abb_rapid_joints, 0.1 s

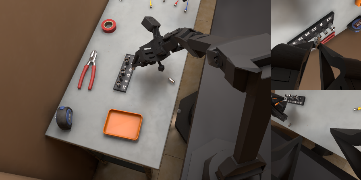R joints 54 3 116 10 26 -164, 313 -92 144, 27 51 -81, 56 -77 -30, 66. L joints 57 22 113 -65 50 62, 411 188 68, 71 18 -68, 41 67 62, 14. Camera 235 586 735, 19 -40 -89, -95 -29 -8
T_ROB_R: MoveAbsJ [54.3,3.1,116.2,10.2,25.7,-164.4], vmax, fine, tool0;
T_ROB_R: g_MoveTo 66.0;
T_ROB_L: MoveAbsJ [57.3,21.8,112.8,-65.4,50.2,61.6], vmax, fine, tool0;
T_ROB_L: g_MoveTo 13.9;

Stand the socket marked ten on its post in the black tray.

T_ROB_L: MoveAbsJ [55.3,21.4,114.5,-71.5,45.4,80.9], vmax, fine, tool0;
T_ROB_L: g_MoveTo 10.3;
